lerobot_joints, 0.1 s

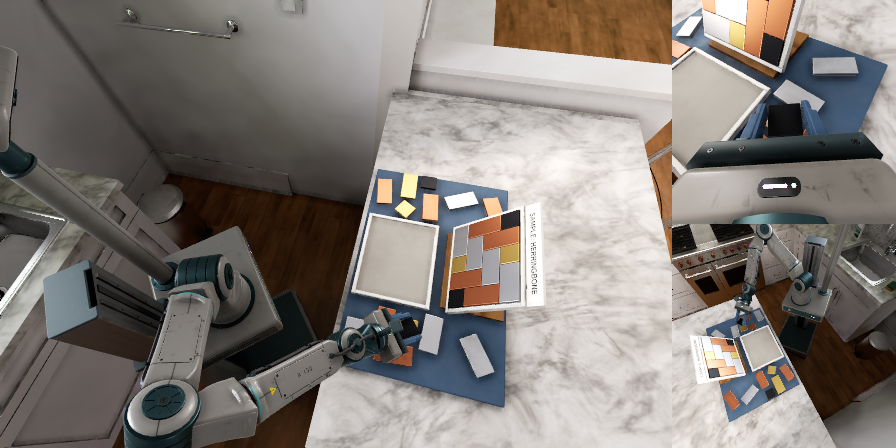R joints -71 -53 -108 130 -143 9 -99, 465 -315 90, 80 -5 -60, -7 -100 0, 48. Torso joints 559. Base. Camera 242 -425 988, 19 45 -87, 89 -46 -4
{"j1.pos": -70.6, "j2.pos": -53.3, "j3.pos": -108.0, "j4.pos": 129.6, "j5.pos": -142.6, "j6.pos": 9.4, "j7.pos": -98.9, "grip.pos": 44, "t1.pos": 559.4, "forward.pos": 0.0, "left.pos": 0.0, "turn_left.pos": 0.0}

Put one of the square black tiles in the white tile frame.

{"j1.pos": -70.4, "j2.pos": -51.4, "j3.pos": -109.0, "j4.pos": 130.4, "j5.pos": -144.4, "j6.pos": 0.7, "j7.pos": -102.0, "grip.pos": 34, "t1.pos": 559.4, "forward.pos": 0.1, "left.pos": 0.0, "turn_left.pos": 0.0}
